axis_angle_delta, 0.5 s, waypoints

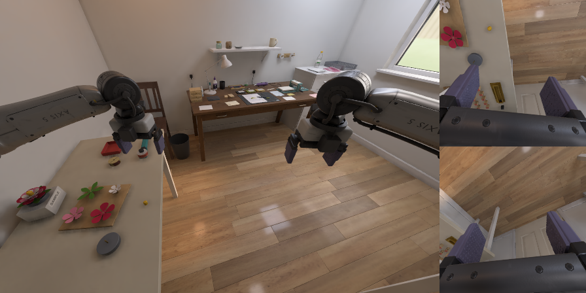R 555 -208 339, 0 0 -100, 0 -100 0, 94. L 569 270 326, 0 0 -100, 7 -100 0, 94. Base. Camera 245 7 614, 77 7 -63, 9 -100 0

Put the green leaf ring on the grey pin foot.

right position: 0.0 0.0 0.0
left position: 0.0 15.7 -9.8; rotation: -0.01 0.00 1.00 30.2
base: 0.0 0.0 0.0
